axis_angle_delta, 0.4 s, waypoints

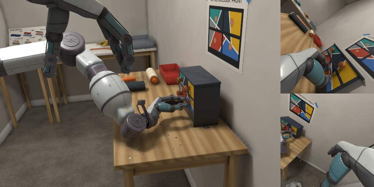R 687 -250 414, 0 0 -100, 100 0 0, 119, tips 21 -14 152, 30 130 154, 6 130 155. L 995 215 88, 100 0 0, 0 -100 2, 15, tips 23 -40 152, 34 -75 154, 8 -76 154. Base. Camera 749 -716 536, 7 92 -38, 99 -10 -7

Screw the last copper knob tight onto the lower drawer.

right position: 0.0 0.1 0.0; thumb: 0.0 0.0 0.0
left position: 0.1 0.1 -0.1; rotation: 0.96 -0.21 0.18 0.8; gripper: 0.0; thumb: 0.0 -2.0 -0.6; index: -0.2 0.9 -0.3; middle: 0.0 0.9 -0.4
base: 0.0 0.0 0.0
